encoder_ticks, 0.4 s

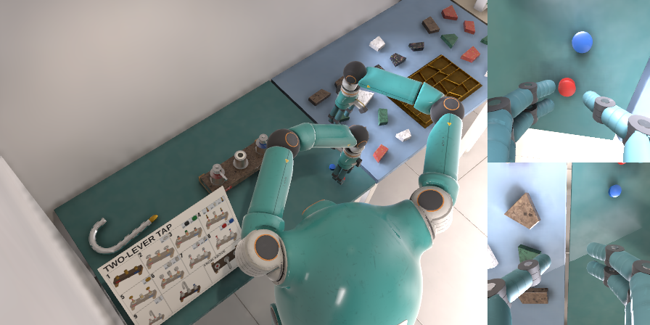R joints 94 59 -75 86 -86 87 110, 540 -219 152, 1 0 -100, -46 89 -1, 39, tips 0 -28 146, 12 27 147, -12 28 147. L joints 113 0 -101 67 -73 64 26, 378 -187 37, -1 0 -100, 51 -86 0, 30, tips 0 24 146, 12 -22 147, -12 -23 147. Torso joints 465. Base. Camera -382 400 1545, 51 -14 -85, -26 -97 1
3116,2721,1199,3027,1071,3038,3298,39,0,-28,146,12,27,147,-12,28,147,3337,2048,900,2815,1219,2779,2344,30,0,24,146,12,-22,147,-12,-23,147,465,0,0,2048

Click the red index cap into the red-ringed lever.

3116,2721,1199,3027,1071,3038,3297,39,0,-28,145,12,28,147,-12,28,147,3316,2030,881,2797,1203,2763,2344,15,0,16,146,12,-13,147,-12,-16,147,465,0,0,2048
